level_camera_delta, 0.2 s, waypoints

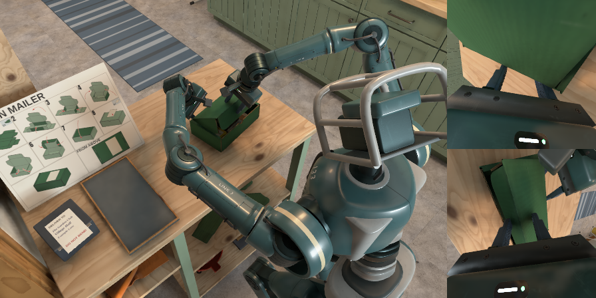R 20 780 829, -30 92 25, -70 -39 60, 43. L -94 859 880, 31 88 37, -58 48 -66, 57. Base. Camera 1761, -1 77 63, 100 2 0

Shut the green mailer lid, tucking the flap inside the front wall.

R502513499505500506499 L501501500500501500500 B500500500
